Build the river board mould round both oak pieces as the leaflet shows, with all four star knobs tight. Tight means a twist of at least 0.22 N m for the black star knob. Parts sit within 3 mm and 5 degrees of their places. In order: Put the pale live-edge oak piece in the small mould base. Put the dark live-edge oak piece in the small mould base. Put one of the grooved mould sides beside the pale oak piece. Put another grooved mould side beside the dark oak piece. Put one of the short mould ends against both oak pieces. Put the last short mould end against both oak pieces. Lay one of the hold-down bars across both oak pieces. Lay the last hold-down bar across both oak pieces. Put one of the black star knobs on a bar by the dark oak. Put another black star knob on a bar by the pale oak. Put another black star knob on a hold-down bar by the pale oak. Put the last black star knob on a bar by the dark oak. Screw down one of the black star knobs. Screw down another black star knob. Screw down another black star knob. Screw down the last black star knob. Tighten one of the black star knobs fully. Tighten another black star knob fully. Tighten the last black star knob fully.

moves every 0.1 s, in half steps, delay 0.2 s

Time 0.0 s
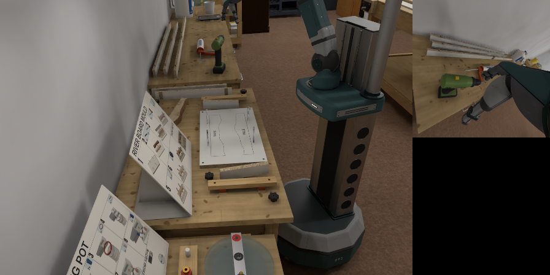C533 R526604706501600500441500581096t515488623i521606624m504606625e597548612

hold
R500494500
R500482500e500482500
R500466500e500464500
R500452500e500454500
R500446500e500456500
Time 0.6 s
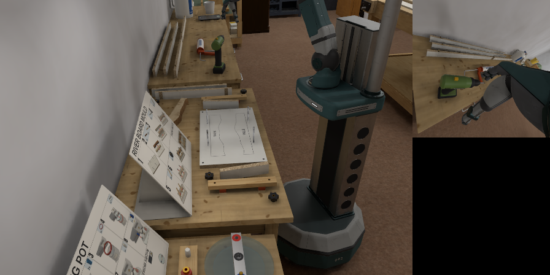C533 R526600706501600500441500581096t515488623i521606624m504606625e597545612

R500450500e500458500
R500458500e500458500
R500462500e500458500
R500472500e500458500
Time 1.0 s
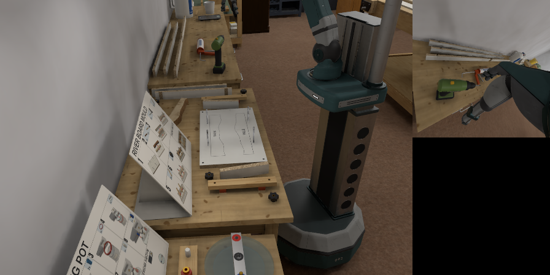C533 R526589706501600500441500581096t515488623i521606624m504606625e597535612

hold
hold
hold
hold
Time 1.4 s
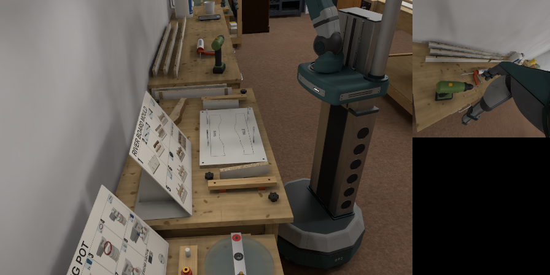C533 R526586706501600500441500581096t515488623i521606624m504606625e597530612

hold
hold
hold
Ri501500500m501500500
Ri502500500m502500500
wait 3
Ri501500500
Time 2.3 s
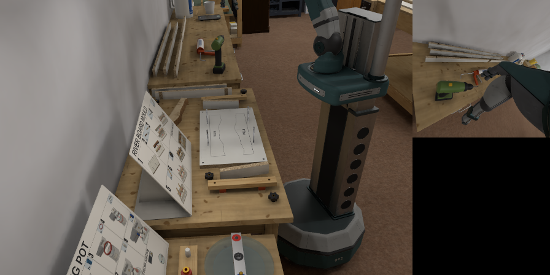C533 R526586706501600500441500581096t515488623i524605624m506606625e597530612

hold
R498502497t500506501i501491501m500493500
R490510483500498500500t500511501i500485501m500488500
R478520467500494500500t500513501i500486501m500488500
R464532447500490500500t500513500i500489500m501488500
R453542433498488501500t500506500i500496500m501490500
R449548424498488501500t500505500i500496500m500495500
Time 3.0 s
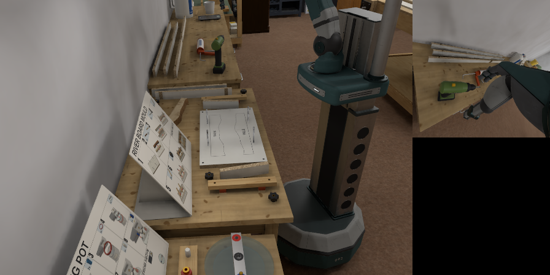C533 R522589701500600500439500579078t515500624i524591626m506595625e597529609

R446550420498486501500i500500499m499500500
R445550419500486503500t500509500i500497500m500498500
R442552418500486503500t500501500i499500500m500499500
R442552418497484502500t500508500i500496500m500495499
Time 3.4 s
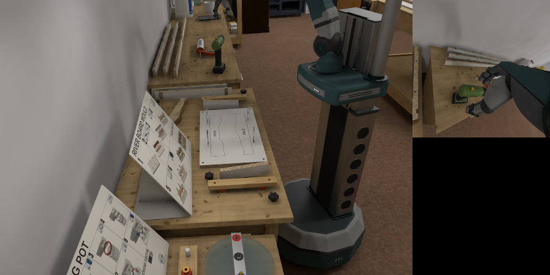C533 R512599685499600499431500572067t515506624i524587625m506588625e595528605

R444552417498484501500t500498500i500501500m500499500
R444552417498484501500i501500500
R443550416497486502500
R441550417497486502500
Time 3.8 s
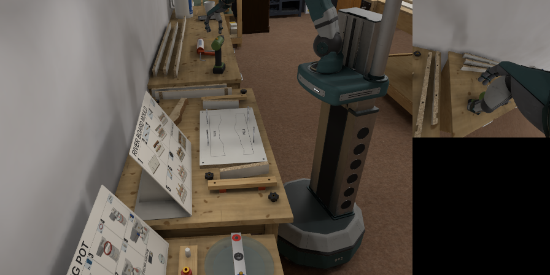C533 R500611668498600498423500564059t515511625i524585625m506585625e591529602

R444552417498484501500
R444550417498484501500
R444550417497486502500
R444552417497486502500
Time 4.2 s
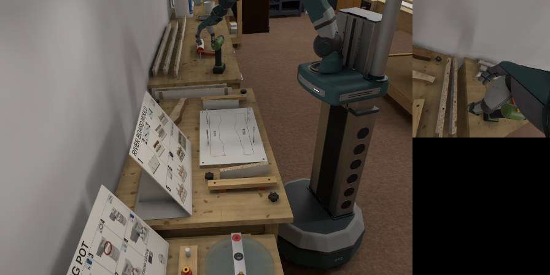C533 R489621651498600497416500555063t515508624i524585625m506586625e584531600

R444552417498484501500
R444552417498484501500
R444550417497486502500
R446550416497486502500
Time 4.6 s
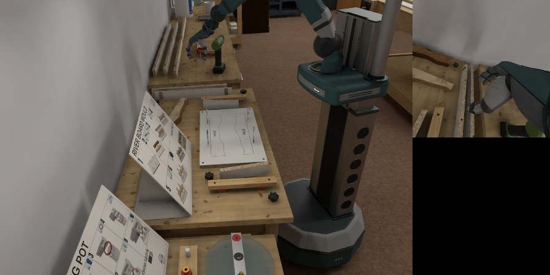C533 R477633635498600495411500545063t515508624i524585625m506586625e574536598

R446552416497486502500
R445550419497488502500
R445552419497488502500
R447552418498488501500
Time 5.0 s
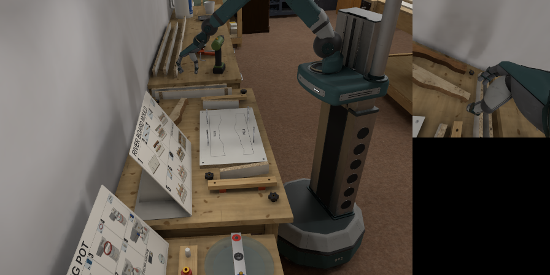C533 R465644617497600493407500536063t515508624i524585625m506586625e564543595

R448554419498488501500
R453554430498490501500
R462552441498492501500
R476544461
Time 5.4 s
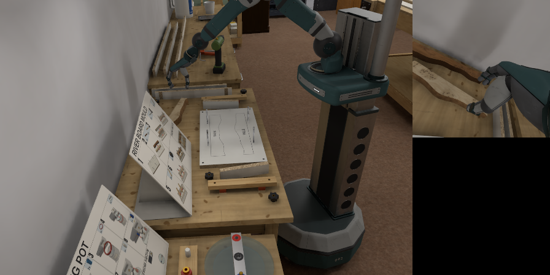C533 R454655601498600491404501527063t515508624i524585625m506586625e553552590

R486534478498498501500
R494518489
R498506497
hold
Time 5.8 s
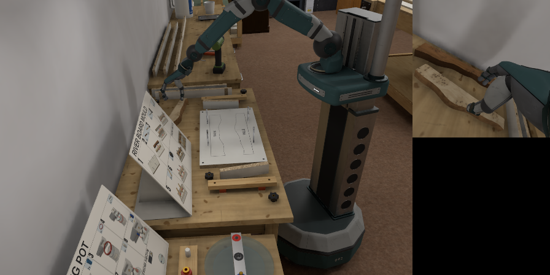C533 R449664593498599490403501524063t515508624i524585625m506586625e549558588

hold
R500518500
R500542497
R500566497500498500500
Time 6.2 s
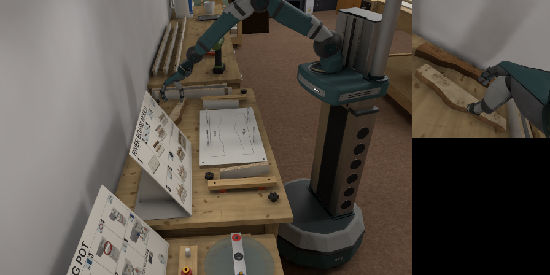C533 R449664593498599490403500524063t515508624i524585625m506586625e548559588

R499576498
R499570498
R500554497
R500538500
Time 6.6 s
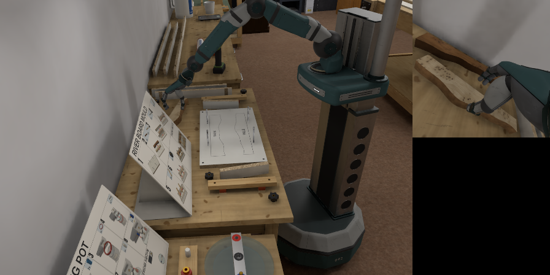C533 R449678593498599490403501523063t515508624i524585625m506586625e543568588

R501528502
R501516502
hold
hold
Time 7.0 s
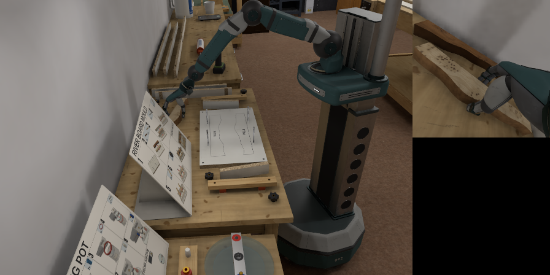C533 R449686593498599490403500523063t515508624i524585625m506586625e541572589

Rt500505500i499495500m500495500
hold
Ri500495500m500495500
Rt500504500i500495500m500495500
Rt500499500i500495500m500495500
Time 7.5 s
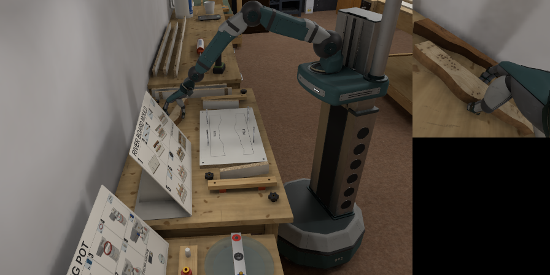C533 R449686593498599490403500523055t515511624i524581625m506582625e541572589

Ri500495500m500495500
Ri500495500m500495500
Ri500498500m500495500
Rt500502500m500499500
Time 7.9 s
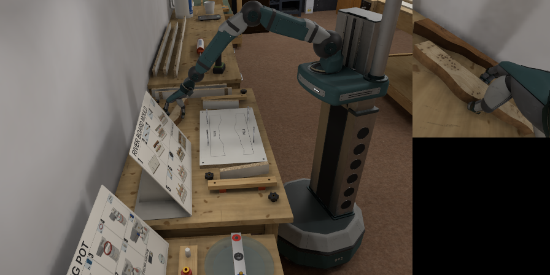C533 R449686593498599490403500523050t515511624i524575626m506576626e541572589

Rt501512499i500496499m500496498
Rt501522497i499491498m500492497
Rt502528495i499487497m500488496
hold
Rt502528494i499486497m499486496
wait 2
R504482502500500500500i498486497
R511462504499502496500
R531442515499504488500
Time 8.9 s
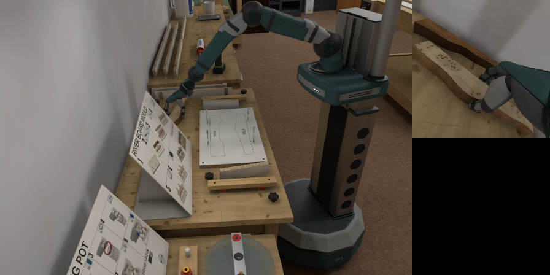C533 R449686593498599490403501523045t515514624i524574625m506574625e542571589

R552430524497504480500
R571430532497506472500
R579438536495508466500
R586442539494510465500
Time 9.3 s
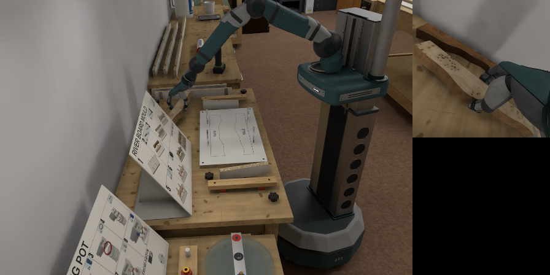C533 R458674596508599489404511526045t515514624i523574625m506574625e549559590

R586444539494510465500
R587444540494510465500
R587444540493510463500
R582446541494506465500
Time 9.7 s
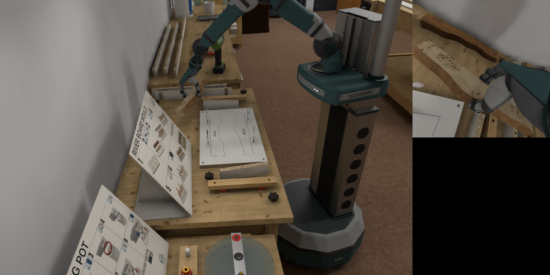C533 R476662604531594483412535532045t515514624i523574625m506574625e557549594

R578450539493498468500
R560462531495484474500
R538476522497474482500
R519488513497466490500
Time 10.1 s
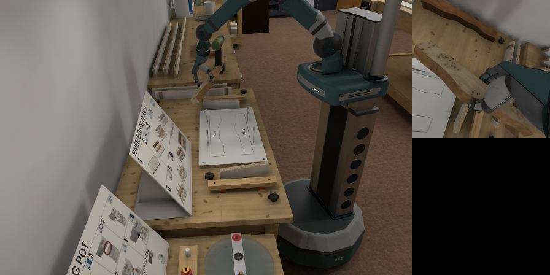C533 R494651612551583479423555531045t515514624i523574625m506574625e563544597

R510494507499462496500
R506496505499462498500
R504498505500462500500
R501500504500462500500
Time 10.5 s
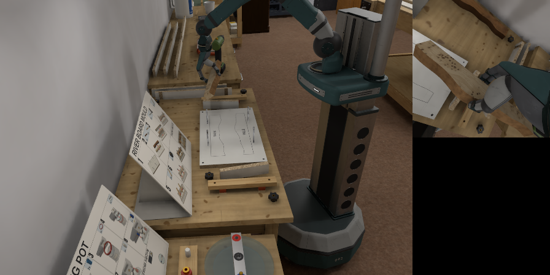C533 R499649615560580492421560510045t515514624i523574625m506574625e563544598

R502500503500462500500
R502498503500462500500
R504498505500462500500
R504498505500462500500
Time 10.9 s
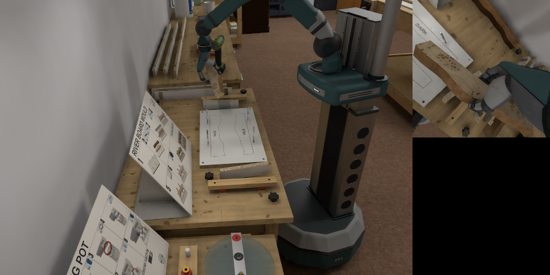C533 R499649616559580509421560488045t515514624i523574625m506574625e563544597

R505498504500462500500
R505498504500462500500
R505498504500462500500
R504498505500462500500
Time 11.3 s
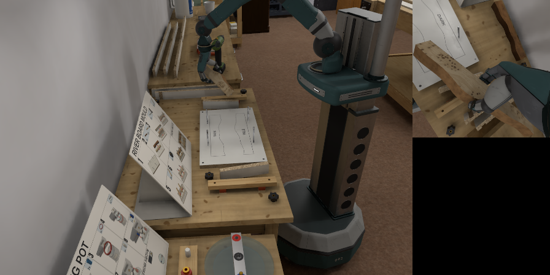C533 R500649618554580526428560466045t515514624i523574625m506574625e564543597

R505498504500462500500
R505498504499462498500
R505498504500462500500
R504498505500464500500
